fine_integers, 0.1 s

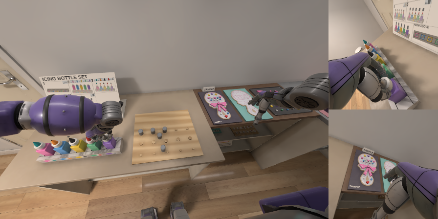R 332 -450 1062, 0 0 -100, 88 -48 0, 96, tips 15 -12 123, 21 106 124, 4 106 125, -13 107 122. L 375 230 946, 0 0 -100, -15 -99 0, 26, tips 15 -26 124, 24 -67 125, 6 -67 125, -10 -44 55. Base. Camera 84 -12 1430, 65 -10 -75, -15 -99 0
33205,-45004,106164,-27004,-15974,1,9600,1496,-1206,12306,2110,10566,12424,396,10633,12532,-1253,10669,12162,37505,23035,94554,-31311,2361,65,2627,1543,-2596,12437,2427,-6717,12545,612,-6728,12545,-1009,-4357,5539,0,0,0

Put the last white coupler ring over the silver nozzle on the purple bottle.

33216,-44982,106192,-27006,-15976,6,9600,1492,-1200,12307,2113,10562,12425,393,10631,12533,-1256,10666,12164,37495,23032,94455,-30132,9105,69,1170,1671,-4397,11902,2287,-5853,12335,595,-5783,12230,-1008,-4365,5542,2,-1,-1
